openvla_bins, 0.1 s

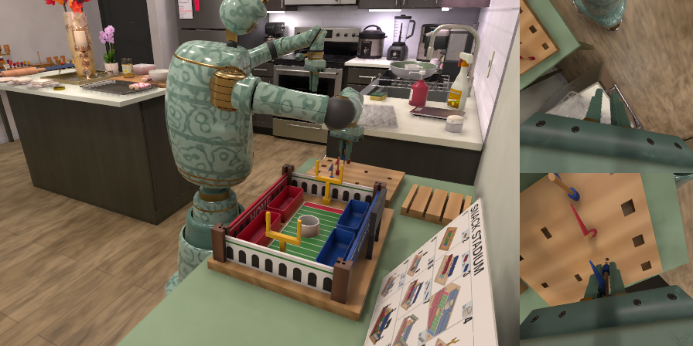R 314 -61 1318, 1 91 41, -74 -27 62, 12. L 231 -367 1537, 0 91 41, -30 -39 87, 15. Base. Camera 566, 0 -91 -41

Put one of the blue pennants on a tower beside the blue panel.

130 128 110 128 127 128 0 128 128 128 128 128 128 36 128 128 128
